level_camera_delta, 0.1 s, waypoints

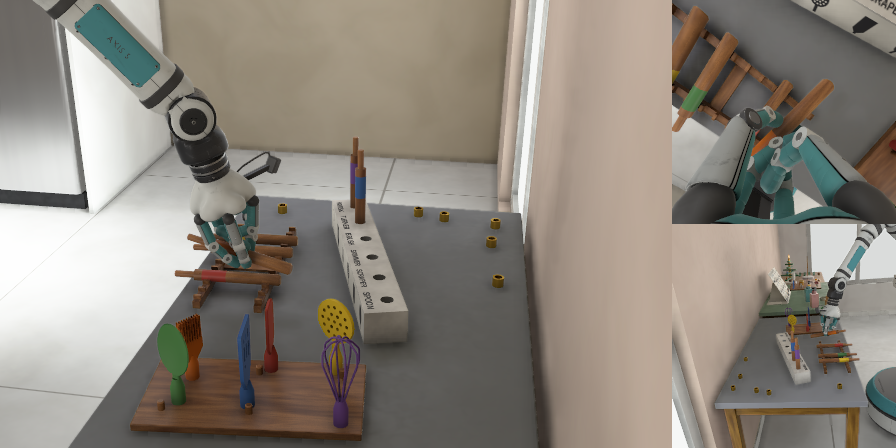R -151 585 1201, 26 96 11, -38 21 -90, 17, tips 0 -15 146, -20 7 92, 9 15 151, -10 14 150, 13 7 123. Base. Camera 669, 0 41 91, 100 0 0

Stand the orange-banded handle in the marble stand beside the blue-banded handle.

R513488507514513505485t500508496i501499502m499492497r503493497l501501499 B500500500
